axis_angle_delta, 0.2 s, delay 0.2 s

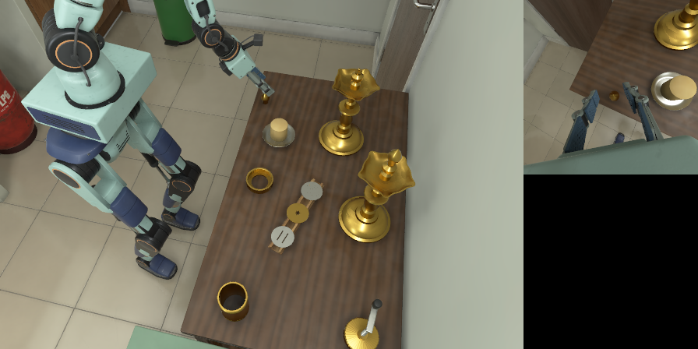R 376 301 86, 39 37 -84, 69 -73 0, 56. Base. Camera 676 -526 932, -19 51 -84, 94 34 -1

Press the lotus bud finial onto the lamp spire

position: 0.2 0.0 -2.9; rotation: -0.09 0.67 -0.74 0.1
base: 0.0 0.0 0.0
